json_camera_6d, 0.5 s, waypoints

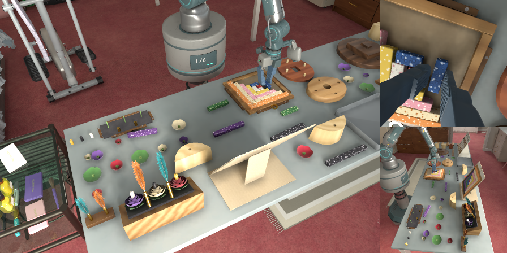R 359 -213 1319, 5 69 72, 91 -33 25, 23. Base. Camera 860, -5 -68 -73
{"arm": {"position": [0.359, -0.213, 1.319], "rotation": [-0.418, -0.644, 0.641, 0.907, -0.335, 0.255], "gripper": 0.023}, "base": [0.000, 0.000, 0.000]}

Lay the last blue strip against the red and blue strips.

{"arm": {"position": [0.335, -0.204, 1.312], "rotation": [-0.417, -0.644, 0.641, 0.908, -0.333, 0.255], "gripper": 0.023}, "base": [0.000, 0.000, 0.000]}
